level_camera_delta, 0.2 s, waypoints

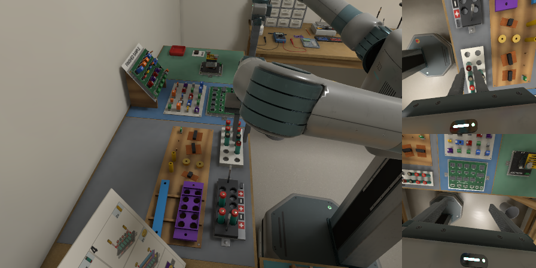R 223 401 995, 0 100 0, 18 0 98, 128. L 152 582 638, 0 100 0, -99 0 11, 25. Base. Camera 669, 2 67 75, 100 -3 0

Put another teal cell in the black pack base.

R500500500500500500500 L500524500500500500502 B500500500
